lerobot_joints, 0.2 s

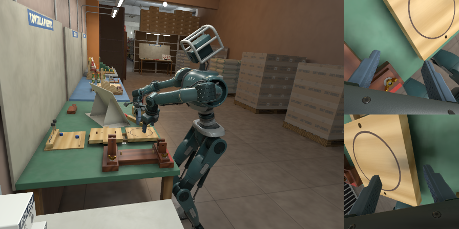R joints 57 54 -72 112 -89 60 49, 407 -112 882, 0 58 -82, 1 -82 -58, 65. L joints 109 58 -121 117 -68 52 1, 396 161 942, -1 -45 -89, -72 -62 33, 65. Torso joints 394. Base. Camera 645 1332 1387, -30 -91 -29, -95 29 8
{"right_j1.pos": 56.9, "right_j2.pos": 53.8, "right_j3.pos": -71.7, "right_j4.pos": 111.9, "right_j5.pos": -88.8, "right_j6.pos": 60.2, "right_j7.pos": 48.6, "right_grip.pos": 59, "left_j1.pos": 108.6, "left_j2.pos": 58.0, "left_j3.pos": -120.5, "left_j4.pos": 117.3, "left_j5.pos": -68.3, "left_j6.pos": 51.7, "left_j7.pos": 1.1, "left_grip.pos": 59, "t1.pos": 393.7, "forward.pos": 0.0, "left.pos": 0.0, "turn_left.pos": 0.0}

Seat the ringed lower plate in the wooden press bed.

{"right_j1.pos": 56.9, "right_j2.pos": 53.8, "right_j3.pos": -71.7, "right_j4.pos": 111.8, "right_j5.pos": -88.8, "right_j6.pos": 60.2, "right_j7.pos": 48.6, "right_grip.pos": 59, "left_j1.pos": 106.5, "left_j2.pos": 55.2, "left_j3.pos": -122.4, "left_j4.pos": 115.4, "left_j5.pos": -65.5, "left_j6.pos": 45.4, "left_j7.pos": 17.6, "left_grip.pos": 59, "t1.pos": 394.3, "forward.pos": 0.0, "left.pos": 0.0, "turn_left.pos": 0.0}
